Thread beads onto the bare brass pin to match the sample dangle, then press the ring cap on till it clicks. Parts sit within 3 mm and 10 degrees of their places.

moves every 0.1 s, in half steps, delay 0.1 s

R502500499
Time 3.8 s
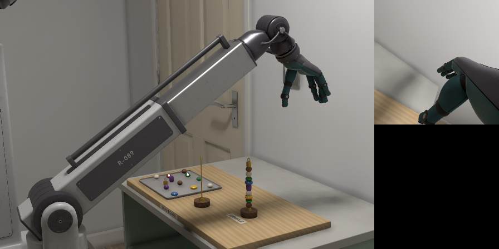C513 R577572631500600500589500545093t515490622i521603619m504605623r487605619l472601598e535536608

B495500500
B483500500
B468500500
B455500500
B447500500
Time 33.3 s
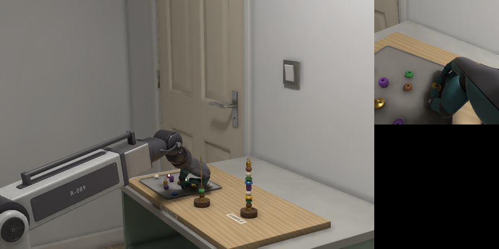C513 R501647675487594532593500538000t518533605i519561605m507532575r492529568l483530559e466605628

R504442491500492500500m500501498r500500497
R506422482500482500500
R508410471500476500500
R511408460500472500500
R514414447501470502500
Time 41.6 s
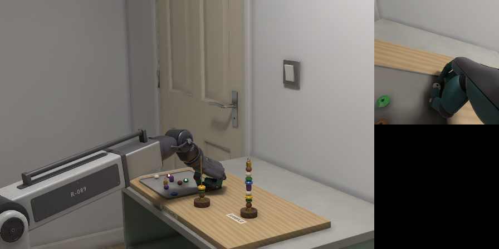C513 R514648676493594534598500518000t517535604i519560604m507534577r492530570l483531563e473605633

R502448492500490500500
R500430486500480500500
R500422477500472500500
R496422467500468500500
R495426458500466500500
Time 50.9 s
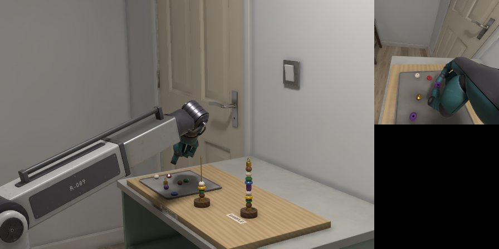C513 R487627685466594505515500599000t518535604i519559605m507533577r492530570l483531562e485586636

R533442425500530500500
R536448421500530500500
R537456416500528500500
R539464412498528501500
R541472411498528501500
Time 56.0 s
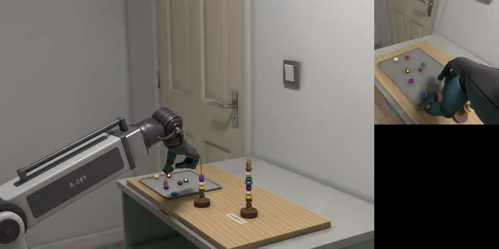C513 R487634658475594524570500571014t517524604i517571605m506536586r491531578l482532570e464594609

R487564510500504500500
R496542505
R500520500
hold
hold
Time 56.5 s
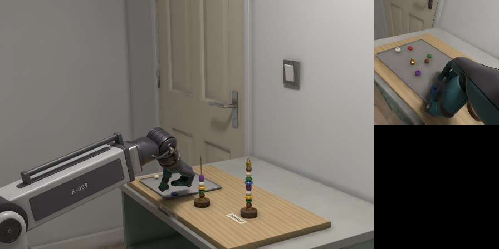C513 R485644660476594525571500570014t517524604i517571605m506536586r491531578l482532570e461602610

R504500500
hold
hold
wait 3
R507514503500516500500t500503500i500496500
R510526508500528500500t500505500i500495500
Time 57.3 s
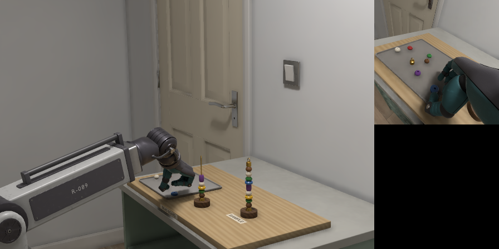C513 R485645660477594525574500567013t517525604i517570605m506536586r491531578l482532570e460603610

R507528507500522500500i500495500
R504522502t500503500i500495499
R502514499t500502500i501495499
R502506499t500502500i501495499
Rt500502500i501495499
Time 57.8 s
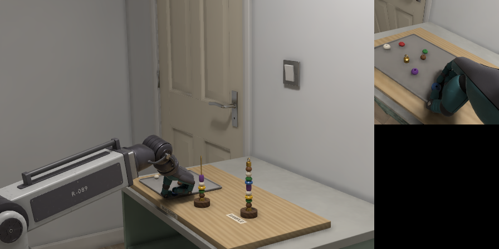C513 R486650661479594527580500560004t517530604i518562605m506536586r491531578l482532570e458607611

Rt500503500i500495499
Rt501500500i500499500
Rt500502499i500498499m500500499r500500498l501500499
Rt501503498i501497498m501498496r500499496l502499496
Rt500503498r500499496
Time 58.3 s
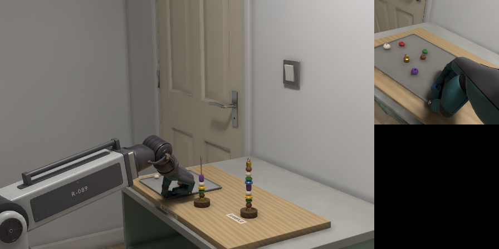C513 R486650661479594527580500560001t518532604i519560604m506535585r491531577l482532569e458607611

Rt500504498i501495498m500498496r500499496l502499496
Rm500498496r500499496l501499496
Rm500499496r500499496
Rm500499496r500499496l501500497
R503498501m500499496r500499496
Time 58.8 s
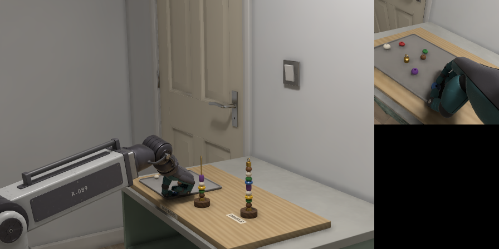C513 R486649661479594527580500560000t518532605i519561605m507533578r492529571l483530562e458607611

R503496501
R502492499t499503497m500500497r500500496l500501498
R502482499
R504468500
R511446498500496500500i501494497m500500499r500500497
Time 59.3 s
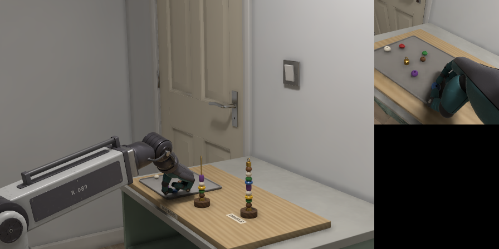C513 R486645661479594527580500560000t518533605i519561605m507532574r492529567l483531559e458604612

R520428497500492500500
R529416494501488502500
R538414488501486502500
R544416480500484500500
R549420472500484500500
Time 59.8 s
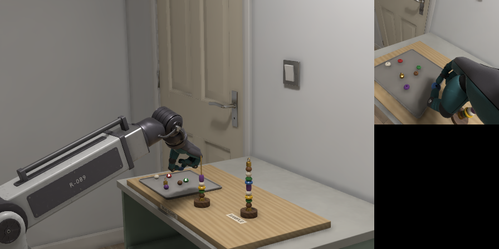C513 R494625659477594525573500568000t518533605i519561605m507532574r492529566l483531559e469587610

R550428459501484502500
R549436446501486502500
R544454435500486500500
R537474434500488500500
R526494448500492500500
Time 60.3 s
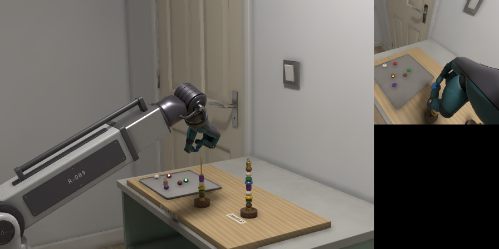C513 R505610645474594522564500577000t518533605i519561605m507532574r492529566l483531559e483575599

R519504467
R513506483
hold
hold
hold
hold
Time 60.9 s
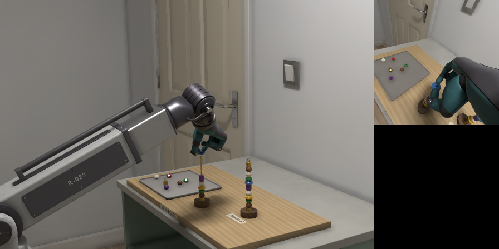C513 R507611640474594522563500578000t518533605i519561605m507532574r492529566l483531559e485575595

hold
R500500500
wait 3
R502504499
R502506499
R502508499
R502508499
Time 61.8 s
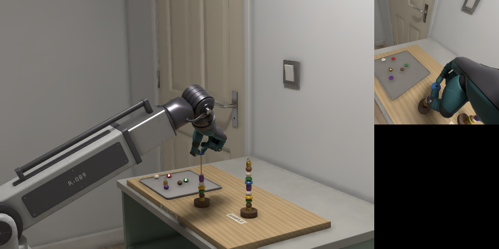C513 R507612640474594522563500578000t518533605i519561605m507532574r492529566l483531559e485576595

R502510499
R502512499
R500520500
R500530500
R502544499
